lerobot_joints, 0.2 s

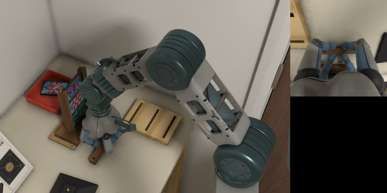R joints 56 -70 37 104 0 39 -48, 536 -41 20, 0 0 -100, 47 88 0, 28, tips 0 -24 155, 24 0 156, 0 24 156, -23 0 155. Torso joints 581. Base. Camera -13 368 1064, 43 -46 -77, -72 -69 1
{"j1.pos": 55.5, "j2.pos": -69.6, "j3.pos": 37.0, "j4.pos": 104.0, "j5.pos": 0.0, "j6.pos": 39.1, "j7.pos": -48.1, "grip.pos": 18, "thumb_x.pos": 0.0, "thumb_y.pos": -23.6, "thumb_z.pos": 154.7, "index_x.pos": 24.4, "index_y.pos": 0.0, "index_z.pos": 155.6, "middle_x.pos": 0.0, "middle_y.pos": 23.8, "middle_z.pos": 155.7, "ring_x.pos": -22.7, "ring_y.pos": 0.0, "ring_z.pos": 155.2, "t1.pos": 581.4, "forward.pos": 0.0, "left.pos": 0.0, "turn_left.pos": 0.0}

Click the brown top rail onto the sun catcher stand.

{"j1.pos": 57.7, "j2.pos": -72.0, "j3.pos": 35.6, "j4.pos": 102.1, "j5.pos": 0.0, "j6.pos": 42.4, "j7.pos": -47.9, "grip.pos": 8, "thumb_x.pos": 0.0, "thumb_y.pos": -4.6, "thumb_z.pos": 144.7, "index_x.pos": -8.1, "index_y.pos": 0.0, "index_z.pos": 135.1, "middle_x.pos": 0.0, "middle_y.pos": -9.0, "middle_z.pos": 135.9, "ring_x.pos": 8.5, "ring_y.pos": 0.0, "ring_z.pos": 135.7, "t1.pos": 582.6, "forward.pos": 0.1, "left.pos": 0.0, "turn_left.pos": 0.0}
